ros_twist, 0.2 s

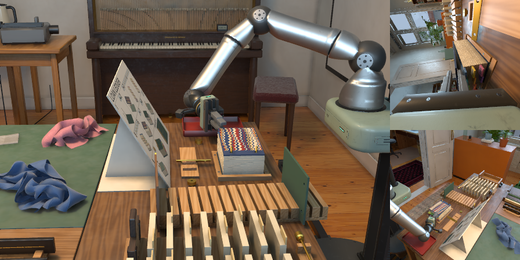R 530 124 91, -34 93 -11, 0 -12 -99, 13. Base. Camera 689 1434 575, -5 -93 -35, -100 6 1

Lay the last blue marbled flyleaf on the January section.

twist: {linear: {x: -0.002, y: -0.062, z: 0.025}, angular: {x: 0.01, y: -0.28, z: 0.05}}
gripper: {position: 0.013}
cmd_vel: {linear: {x: 0.000, y: 0.000}, angular: {z: 0.00}}
